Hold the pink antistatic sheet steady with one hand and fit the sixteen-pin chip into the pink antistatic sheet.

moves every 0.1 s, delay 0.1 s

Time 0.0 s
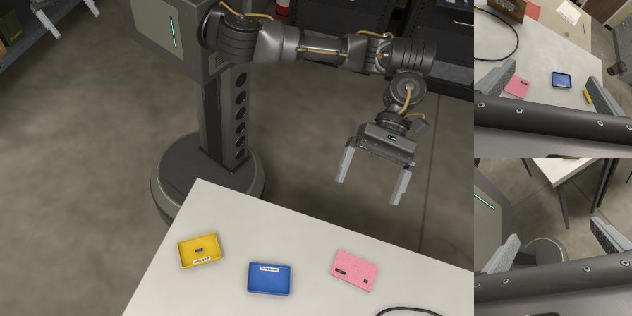C554 R397657471557565450432504427110e312640540 L565670353463549421407474527110e595670459

hold
B500500503
B502500510
B504500520
L501500500 B505500529
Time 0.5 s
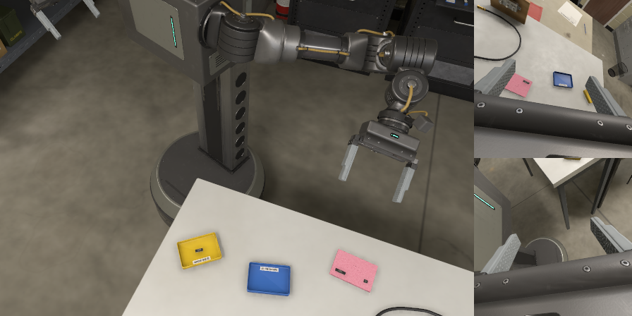C554 R398656470558565451433503426110e311640538 L568670355464549420407474525110e595670460

B507500539
B508500547
B509500554
L501500501 B511501562
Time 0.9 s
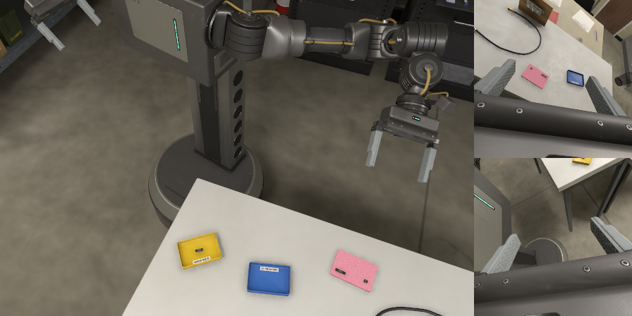C554 R402657459564565458443504418110e308640518 L586670367475549417404474514110e599670473

R501500499 B513501569
B513501572
B513501574
B514501578
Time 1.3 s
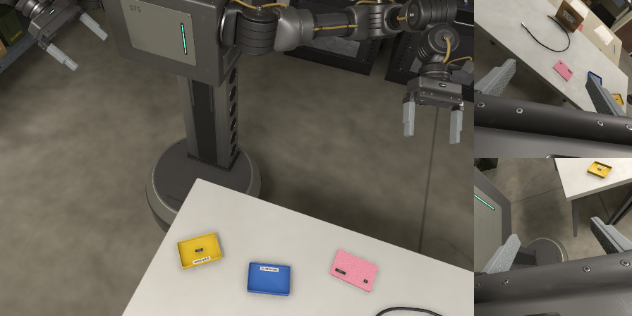C554 R413657442571565473462504408110e308640482 L612670392493549413404474493110e602670497

L501500501 B514501579
B514501580
B514501577
B514501575
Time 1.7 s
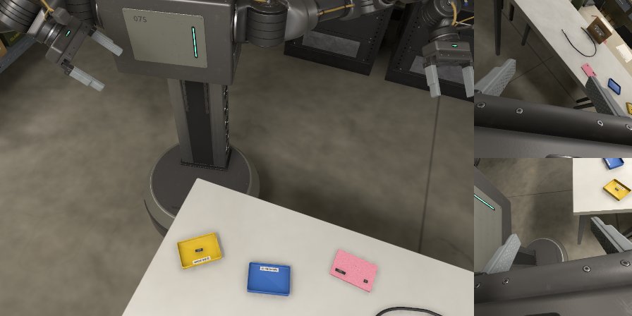C554 R429657427576565491485504401110e318640440 L634670426514549414408474470110e599670526

B513501572
B512501566
B511501560
L499500500 B509501553
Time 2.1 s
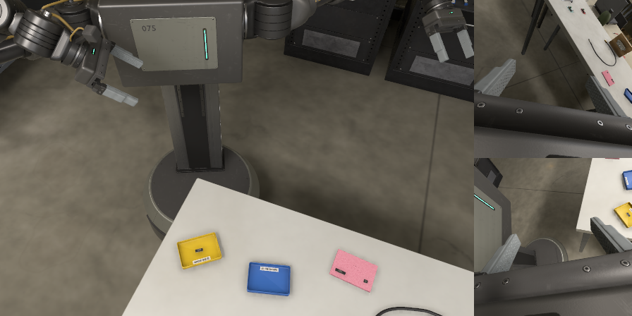C554 R446657417576565508507504400110e335640405 L647670460532549419417474451110e590670551

L499500499 B508501546
B507501539
R499500500 B505500528
B503500519
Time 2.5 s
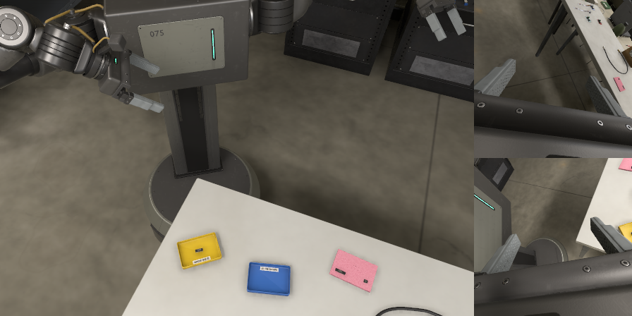C554 R457657413574565518520504402110e351640384 L650670482543549424424474440110e582670566

L499499499 B502500510
R498499501 L499499499
R499500500
hold
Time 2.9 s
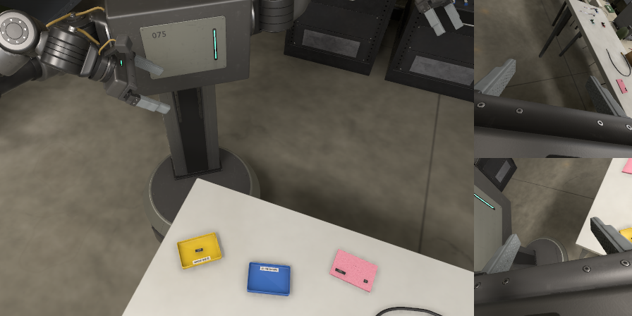C554 R459656412574565520523504403110e355640379 L651670486545549425426474438110e579670570

R500500500 L500500500
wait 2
L499500498
L492502488500503501500
L484505476501506503494
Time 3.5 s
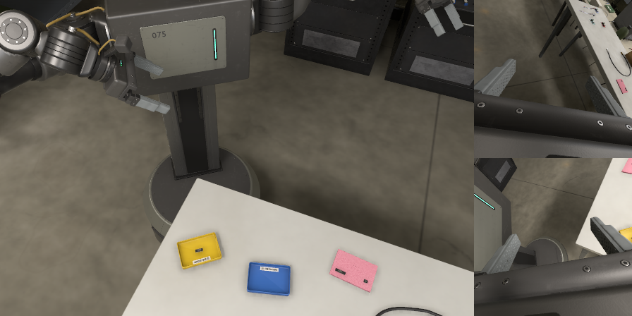C554 R459657412574565520523504403110e355640379 L650670486544549425426474439110e580670570

L477508464502508504500
L472510457502510504494
L469510454502511504500
L468509454502512505497e522500481
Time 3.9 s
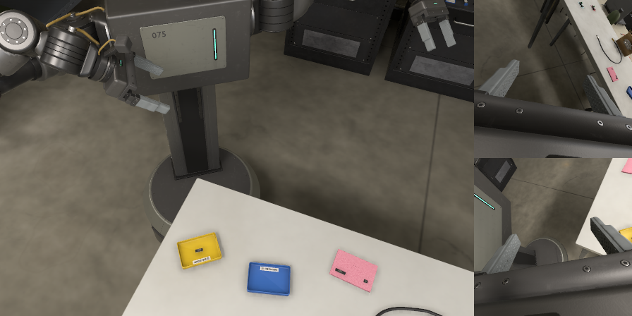C554 R459657412574565520523504403110e354640379 L640674470532553421420471448100e585669566

L468508455502511505500
L468508455502511504496
L467508455502511504500
L466506456502510504496
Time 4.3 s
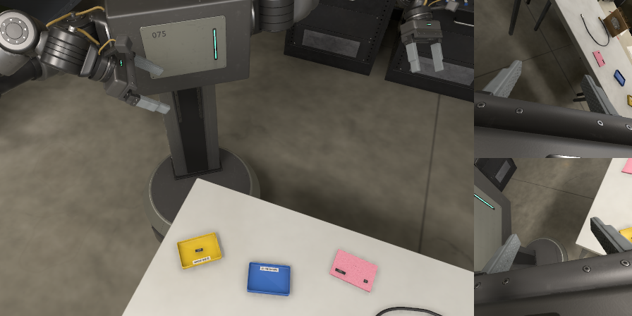C554 R459657412574565520523504403110e355640379 L626678450515557419414467460093e594668557

L466505456502510504500e526493468
L466504457502509504496
L465504457503509503500
L464504459504509503497
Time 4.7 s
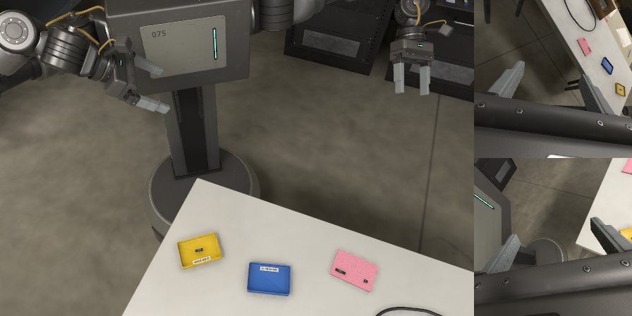C554 R459657412574565520523504403110e354639379 L611680431501561420412463471085e605664544

L462503459503508503500
L462502460503507502496
L461502461504507502500
L461502462504507502496
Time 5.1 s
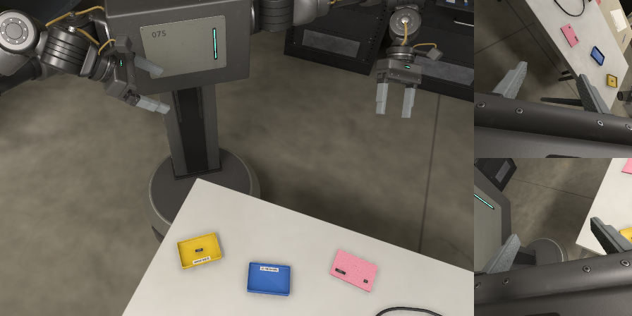C554 R459657412574565519523503403110e354639379 L595682414489565425410461479078e615658525

L461502463504506501500
L460503464504505501497
L459503465504505500500
L458503466504505500496
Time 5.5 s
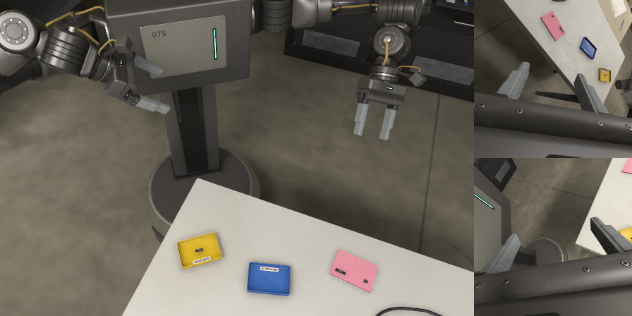C554 R459657412574565519523503403110e355639379 L578683398482569430409461485071e620652500

L457504467504504500500e494486438
L456505468504503499496
L456505470504503498500
L455507471504502498496
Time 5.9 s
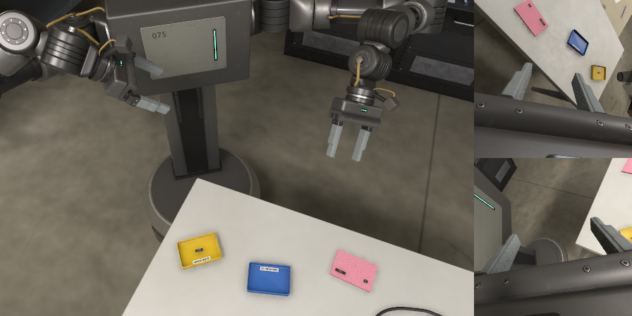C554 R459657412574565520523504403110e355640379 L559685384478574436408462488063e618647472

L455510473504501497500
L455511474503501496497e470484443
L454512475503501496500e465476448
L455513477503500496496e461477451
